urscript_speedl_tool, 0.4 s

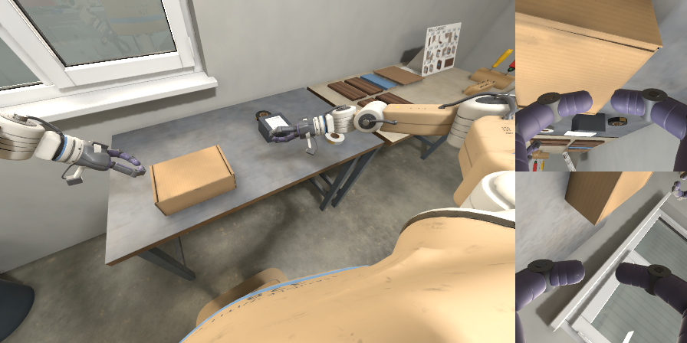R 44 383 470, -93 35 7, -34 -78 -53, 22, tips 0 -20 130, 0 18 131. L -347 388 342, 40 82 42, -73 1 68, 13, tips 0 15 130, 0 -14 131. Base. Head -27 50. Camera 537, 0 77 64, 100 0 0

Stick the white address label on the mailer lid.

speedl(in_tool([-0.075, -0.116, -0.150, 0.00, -0.71, 0.98]), a=5) # right
rq_move(216) # right
set_thumb([0.000, 0.001, 0.000]) # right
set_index([0.000, -0.002, 0.000]) # right
speedl(in_tool([0.000, 0.000, 0.000, 0.00, 0.00, 0.00]), a=5) # left
rq_move(229) # left
set_thumb([0.000, 0.000, 0.000]) # left
set_index([0.000, 0.000, 0.000]) # left
set_base([0.000, 0.000, 0.000])
set_head([0.00, 0.00])
